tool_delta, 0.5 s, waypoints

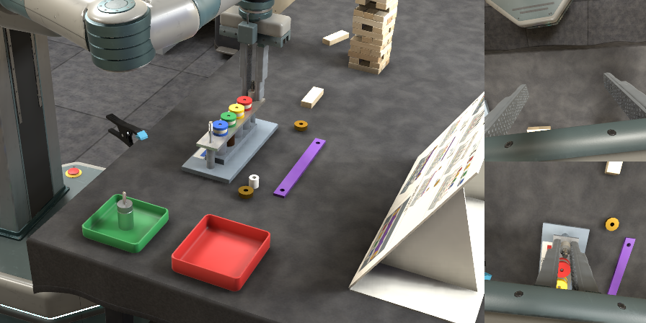R 39 758 1433, 0 100 0, 90 0 -43, 17. L 26 692 1732, 0 100 0, 34 0 94, 128. Camera 843, 1 54 84, 100 -2 0

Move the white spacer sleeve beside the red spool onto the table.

R500500459500500500483 L500500500
